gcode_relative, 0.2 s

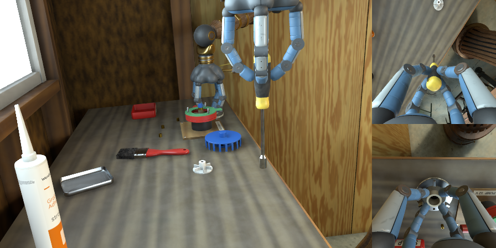R 558 -470 976, 0 0 -100, 77 63 0, 40, tips 0 -30 178, 30 -1 178, 0 30 177, -29 0 177. L 617 249 1249, 0 0 -100, -38 -92 0, 26, tips 0 23 177, 22 0 178, 1 -23 178, -21 0 178. Base. Camera 863 868 1383, -14 -94 -32, -98 18 -9

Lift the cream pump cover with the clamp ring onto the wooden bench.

T1 G91 G1 X0.3 Y0.0 Z0.5 A0.0 B0.0 C0.0 S42.9
T1 M100 (thumb) 0.0 -1.8 1.2
T1 M100 (index) 1.2 0.0 1.2
T1 M100 (middle) 0.0 0.6 1.0
T1 M100 (ring) -2.4 0.1 1.6
T2 G91 G1 X0.0 Y0.0 Z0.0 A0.0 B0.0 C0.0 S11.5
